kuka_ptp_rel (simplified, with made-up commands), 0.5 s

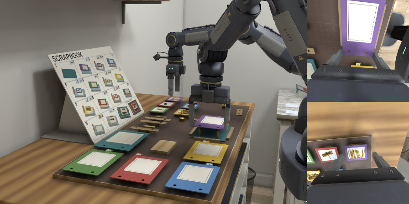R joints 13 57 -3 37 -17 81 -13, 638 -395 65, 0 0 -100, 1 -100 0, 92. L joints -17 32 13 110 -31 52 -39, 393 59 60, 0 0 -100, -100 -1 0, 94. Torso joints 495. Base. Camera 190 1128 374, 33 -92 -22, -94 -34 1

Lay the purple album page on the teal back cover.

R: PTP_REL {A1 0.00, A2 0.03, A3 0.00, A4 -0.05, A5 0.00, A6 0.03, A7 -0.01}
L: PTP_REL {A1 0.12, A2 0.81, A3 -0.43, A4 0.46, A5 -0.63, A6 -1.26, A7 0.37}
L: GRIP(84.5)
